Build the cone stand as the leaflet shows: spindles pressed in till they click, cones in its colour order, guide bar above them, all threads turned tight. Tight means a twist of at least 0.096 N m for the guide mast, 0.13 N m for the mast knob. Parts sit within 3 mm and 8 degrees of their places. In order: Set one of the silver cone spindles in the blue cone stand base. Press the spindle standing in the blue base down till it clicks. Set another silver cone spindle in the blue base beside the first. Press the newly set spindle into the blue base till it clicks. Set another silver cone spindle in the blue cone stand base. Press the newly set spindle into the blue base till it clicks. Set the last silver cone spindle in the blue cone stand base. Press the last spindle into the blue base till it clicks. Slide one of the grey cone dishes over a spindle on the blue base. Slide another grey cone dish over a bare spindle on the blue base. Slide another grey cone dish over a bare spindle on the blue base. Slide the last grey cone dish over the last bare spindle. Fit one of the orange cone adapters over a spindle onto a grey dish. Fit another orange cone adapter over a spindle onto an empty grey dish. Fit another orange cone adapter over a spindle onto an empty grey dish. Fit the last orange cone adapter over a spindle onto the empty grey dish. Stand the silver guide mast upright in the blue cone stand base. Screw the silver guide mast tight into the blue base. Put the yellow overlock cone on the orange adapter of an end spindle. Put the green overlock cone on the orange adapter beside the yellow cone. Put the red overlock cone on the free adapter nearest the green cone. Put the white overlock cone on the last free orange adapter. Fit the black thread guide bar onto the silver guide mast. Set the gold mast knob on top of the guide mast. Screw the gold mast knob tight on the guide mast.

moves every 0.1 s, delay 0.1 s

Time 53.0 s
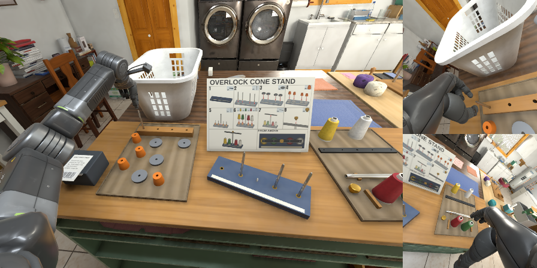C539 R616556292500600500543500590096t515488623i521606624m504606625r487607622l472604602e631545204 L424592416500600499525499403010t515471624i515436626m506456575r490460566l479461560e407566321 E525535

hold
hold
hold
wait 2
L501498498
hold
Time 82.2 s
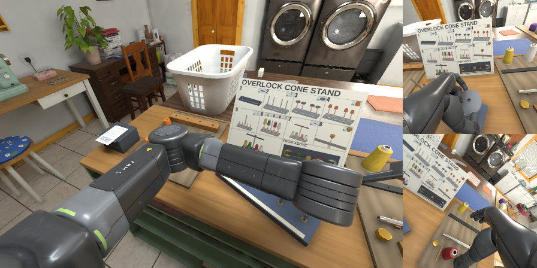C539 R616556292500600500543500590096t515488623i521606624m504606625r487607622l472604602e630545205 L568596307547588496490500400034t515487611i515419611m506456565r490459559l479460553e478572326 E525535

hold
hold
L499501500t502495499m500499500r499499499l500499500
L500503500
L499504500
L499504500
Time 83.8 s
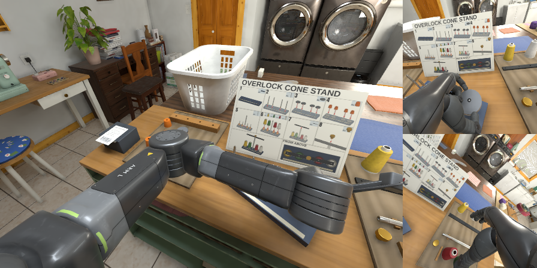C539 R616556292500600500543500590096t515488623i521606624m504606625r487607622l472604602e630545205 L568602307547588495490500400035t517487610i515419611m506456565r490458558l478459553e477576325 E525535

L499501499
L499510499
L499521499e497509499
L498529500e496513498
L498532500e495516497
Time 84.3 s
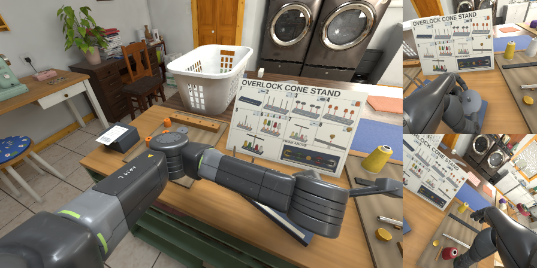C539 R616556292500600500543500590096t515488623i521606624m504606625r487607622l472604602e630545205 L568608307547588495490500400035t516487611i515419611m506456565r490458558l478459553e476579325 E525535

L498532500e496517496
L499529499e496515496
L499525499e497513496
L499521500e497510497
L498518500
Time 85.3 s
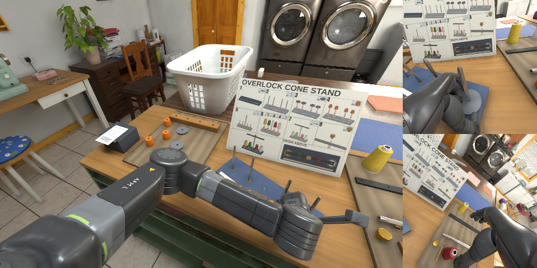C539 R616556292500600500543500590096t515488623i521606624m504606625r487607622l472604602e630545205 L568628307547588495490500400035t516487611i515419611m506456565r490458558l478459553e474588322 E525535

L499498500t500498500i500502500
L499495500t500501500i500501500
L499484500t500501502i500499502
L499471499t500501503i500498503
L499458499t500501503e506478506
L498449500i500499502m500501504r500500502l500501502e508472507
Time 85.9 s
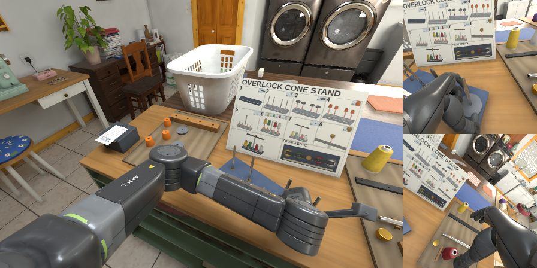C539 R616556292500600500543500590096t515488623i521606624m504606625r487607622l472604602e630545205 L568618307547588495490500400038t516489614i515417614m506456565r490458558l478459553e475584323 E525535

L497445501m500500506r500500504l501502503e507471507
L493448504500499500500m500500506r500501504l500501502e503474507
L483455513500498500500m500500504r500500503l500500502
L472464523500497500500m500501503r500500502l500500502
L463475530500497500500t499500500r500500502
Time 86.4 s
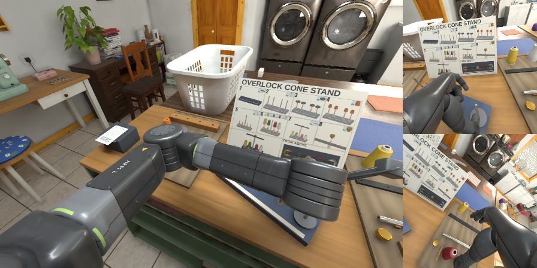C539 R616556292500600500543500590096t515488623i521606624m504606625r487607622l472604602e630545205 L561593313547588497493500400038t516490614i515417615m506456573r490459563l478460557e471571328 E525535

L460484532500497500500m500500501r500500502l501500502e456492512
L458492534500496500500e452495509
L458496534500496500500r500501501e451499505
L458500534500496500500r500501501l500500501e450501502
L458502533500496500500
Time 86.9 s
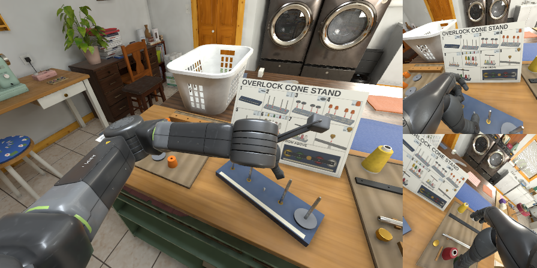C539 R616556292500600500543500590096t515488623i521606624m504606625r487607622l472604602e631545205 L541589330547588500499500400038t515490614i515417615m506457574r490459565l479460559e447569332 E525535

L458504534500496500500l500501501
L458505534500496500500
L459507533500495500500e454500489
L458509533500495500500e455498487
L458510534500495500500
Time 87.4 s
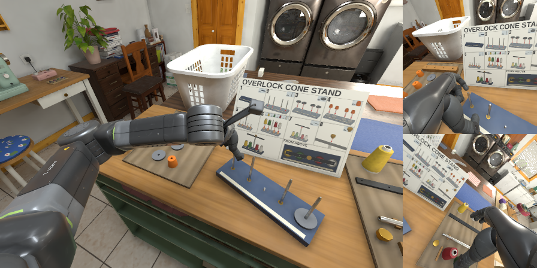C539 R616556292500600500543500590096t515488623i521606624m504606625r487607622l472604602e631545205 L520593348547588503507500400038t515490614i515417615m506457574r490460566l478461560e422570327 E525535

L459511534500495500500
L460511533500496500500
L459513532500496500500
L459514532501495500500
L460515532501495500500e474495483
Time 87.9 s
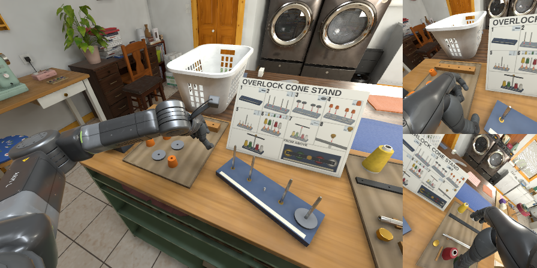C539 R616555292500600500543500590096t515488623i521606624m504606625r487607622l472604602e631545205 L500599364547588506514499401038t515490614i515417615m506457574r490460566l478461560e407570320 E525535

L461517532500496500500
L461518532500496500500
L461520531500496500500
L462521530501496500500
L465523528501497500500
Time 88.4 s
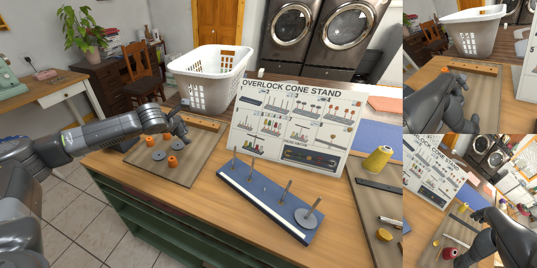C539 R616556292500600500543500590096t515488623i521606624m504606625r487607622l472604602e631545205 L479610383546588510522500402038t515490614i515417615m506457574r490460566l478461560e395569311 E525535

L469525525500497500500
L478525518
L486522510501498500500
L494513504
hold
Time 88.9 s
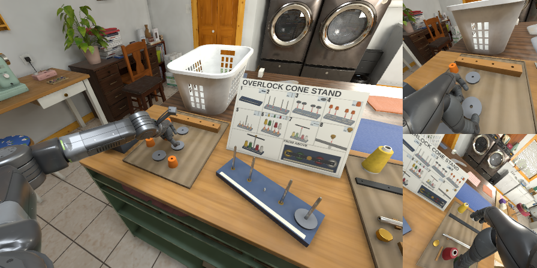C539 R616556292500600500543500590096t515488623i521606624m504606625r487607622l472604602e631545204 L468622391546588512525500403038t515490614i515417615m506457574r490460566l478461560e393572309 E525535

L500498499500500500500
hold
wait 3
L501499500
hold
hold
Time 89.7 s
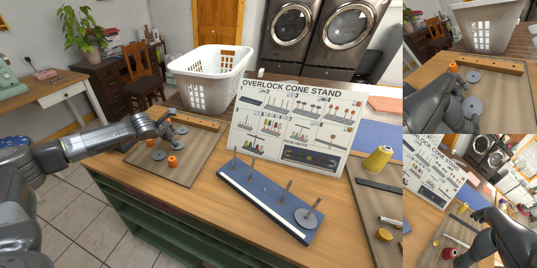C539 R616556292500600500543500590096t515488623i521606624m504606625r487607622l472604602e631545205 L469622392546588512525500403038t515490614i515417615m506457574r490460566l478461560e394572309 E525535

L500498499
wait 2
L500508499
L500516499
L500520499e502504501
L500517499e502503501
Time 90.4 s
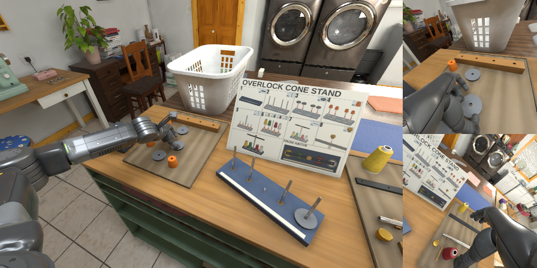C539 R616556292500600500543500590096t515488623i521606624m504606625r487607622l472604602e631545205 L469627391545588511525500403038t515490614i515417615m506457574r490460566l478461560e394573310 E525535

L500513499e502503501
L500510499
L500505499
hold
hold
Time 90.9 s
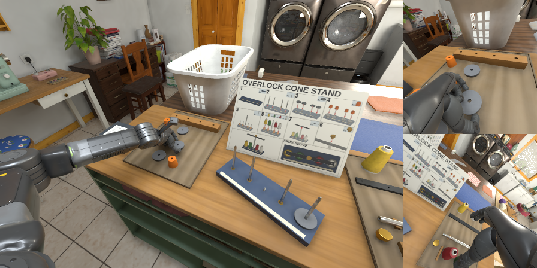C539 R616556292500600500543500590096t515488623i521606624m504606625r487607622l472604602e631545205 L469631392546588512525500403038t515489614i515417615m506457574r490460566l478461560e395574310 E525535

Lt500498496i500503496
Lt501495493i501505492
Lt500495494i501505493
Lt499499502i500502502
Lt499498504i500504505m500500497r500500498l501499498
Li500505503r500500497
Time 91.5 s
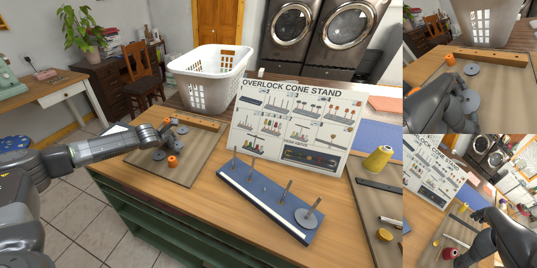C539 R616556292500600500543500590096t515488623i521606624m504606625r487607622l472604602e631545205 L469632391546588512525500403035t515487611i515419612m506456573r490460565l479461559e395574310 E525535

L500498498t500495498i500505498m500500497r500500497l501500497
L503489495500501500500i501506497m500500497r500500497l500500498
L506477489500502500500m500500497r500500497l500500498
L514469477500504500500i501504499m500500497r500500497l500500498
L521469466500506500500
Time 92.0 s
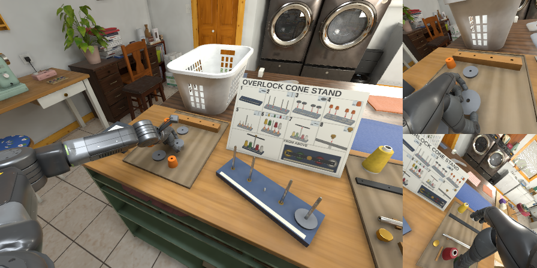C539 R616556292500600500543500590096t515488623i521606624m504606625r487607622l472604602e631545204 L472625386546588510522500403034t515486610i516419611m506456568r490460560l479461555e393572309 E525535

L526471460500507500500m500500497r500499498l500499498
L529474459500508500500
L531477459500509500500
L532478460500510500500
L533478460500510500500e507497508
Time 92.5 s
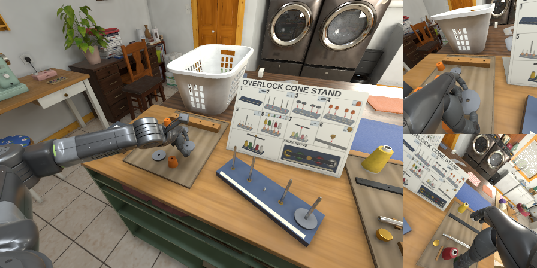C539 R616556292500600500543500590096t515488623i521606624m504606625r487607622l472604602e631545205 L487612366547588504508500400034t515486610i516419611m506456565r490459559l478460553e392570309 E525535

L535478462499511500500
L537480463499511500500
L539481464500511500500
L540482466500511500500
L541482468500511499500e532502521
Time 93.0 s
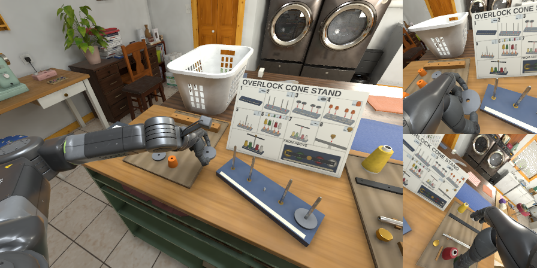C539 R616556292500600500543500590096t515488623i521606624m504606625r487607622l472604602e631545205 L506602347546588495489500401034t515486610i516419611m506456565r490459559l478460553e403571317 E525535

L543483469500511499500e537500522
L545483470500511500500t501496500i500505499m500499500r500499499
L546485472499510500500
L547486474499509500500
L548488476500509500500
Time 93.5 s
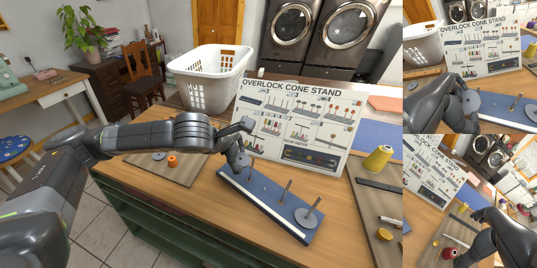C539 R616556292500600500543500590096t515488623i521606624m504606625r487607622l472604602e631545205 L529594331545588486471499404034t516487610i515419611m506456565r490458558l478460553e425572328 E525535

L549490477501509500500e552497512
L548495479500508499500e549497508
L544499481500506499500
L533507486500505499500
L521512491
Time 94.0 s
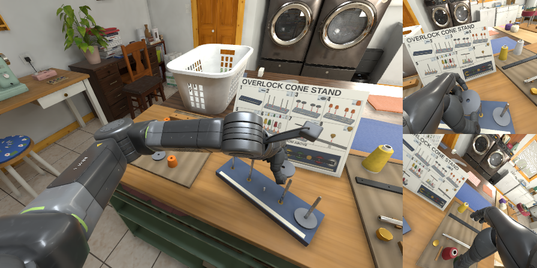C539 R616556292500600500543500590096t515488623i521606624m504606625r487607622l472604602e630545205 L553593321543588480459500409035t516487610i515419611m506455565r490458558l478460553e449572331 E525535

L509510496500502500500
L502503498
hold
hold
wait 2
L498499500
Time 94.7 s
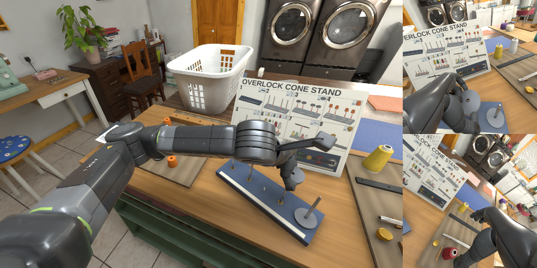C539 R616556292500600500543500590096t515488623i521606624m504606625r487607622l472604602e630545205 L556595320542588480457500410035t516487610i515419611m506455565r490458558l478460553e451573331 E525535

L497499500
hold
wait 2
L499500500
L500502499
L501503498
